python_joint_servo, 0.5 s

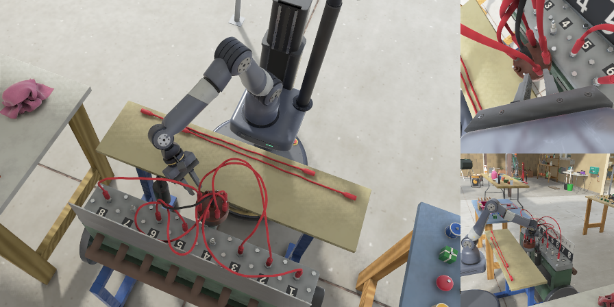R joints 24 37 73 40 78 -105, 566 -72 128, 22 59 -78, 94 -35 0, 27. Torso joints 375. Base. Camera 1100 217 1419, -47 -15 -87, -37 93 4
arm.servo_j([0.420, 0.638, 1.268, 0.701, 1.353, -1.833])
arm.gripper.move(0.027)
torso.move(0.375)
base.move(0.000, 0.000, 0.000)

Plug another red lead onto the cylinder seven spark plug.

arm.servo_j([0.433, 0.421, 1.403, 0.399, 1.349, -1.711])
arm.gripper.move(0.054)
